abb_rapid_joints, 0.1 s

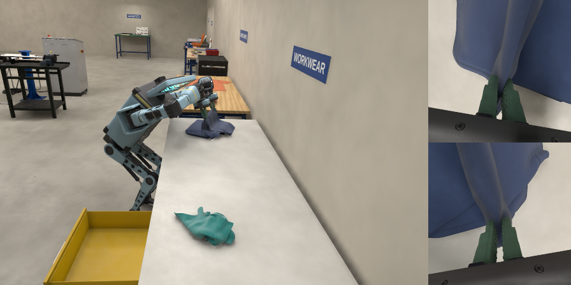R joints 151 15 -82 95 95 -99 -8, 528 -16 945, 31 0 -95, 95 -2 31, 9. L joints 151 43 -82 109 96 -100 -23, 530 189 944, 31 0 -95, -95 0 -31, 8. Torso joints 208. Base. Camera 1099 -1961 1614, -23 89 -39, 96 27 5
T_ROB_R: MoveAbsJ [150.9,15.1,-81.9,95.1,94.6,-98.8,-8.2], vmax, fine, tool0;
T_ROB_R: g_MoveTo 9.0;
T_ROB_L: MoveAbsJ [150.6,42.7,-81.6,109.3,96.2,-99.5,-22.9], vmax, fine, tool0;
T_ROB_L: g_MoveTo 7.9;
Set_torso [207.9];
Set_base [0.0,0.0,0.0];

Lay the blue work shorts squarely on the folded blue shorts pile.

T_ROB_R: MoveAbsJ [150.2,15.5,-82.0,98.6,94.7,-98.6,-5.3], vmax, fine, tool0;
T_ROB_R: g_MoveTo 5.4;
T_ROB_L: MoveAbsJ [150.4,44.2,-82.0,113.0,97.0,-99.0,-20.7], vmax, fine, tool0;
T_ROB_L: g_MoveTo 6.5;
Set_base [0.0,-0.1,0.0];
